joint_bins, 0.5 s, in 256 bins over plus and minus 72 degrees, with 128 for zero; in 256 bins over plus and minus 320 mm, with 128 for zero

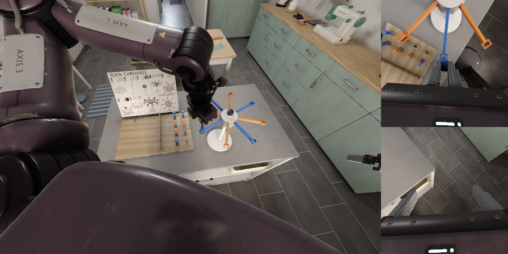R joints 27 119 -32 129 -51 -9 123, 430 -466 1224, 51 -23 -83, -12 -97 20, 110. L joints 118 37 -107 124 -71 11 142, 408 86 1200, 14 -10 -99, -58 -81 0, 13. Torso joints 914. Base. Head 22 57. Camera 119 24 1611, 50 20 -84, 37 -93 0

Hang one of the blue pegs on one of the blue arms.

128 128 128 128 128 128 128 255 125 128 126 128 130 124 127 0 128 128 128 128 128 128
